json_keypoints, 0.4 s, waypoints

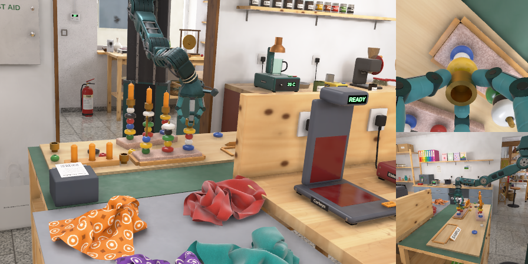R 549 301 154, 0 0 -100, 65 -76 0, 29, tips 0 -23 153, 19 11 153, -20 12 153. Base. Camera 2102 446 525, -96 -7 -26, -9 99 6
{"arm": {"points": [549.0, 301.6, 273.6, 533.0, 319.8, 153.6, 564.7, 282.7, 153.6], "thumb": [0.0, -23.0, 152.7], "index": [18.8, 10.9, 152.6], "middle": [-20.2, 11.7, 153.1]}, "base": [0.0, 0.0, 0.000]}

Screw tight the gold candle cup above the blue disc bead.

{"arm": {"points": [549.3, 300.9, 273.8, 551.0, 317.5, 153.7, 546.6, 284.0, 153.8], "thumb": [0.0, -11.7, 148.3], "index": [6.8, 3.8, 146.6], "middle": [-5.8, 3.4, 145.9]}, "base": [0.0, 0.0, 0.001]}
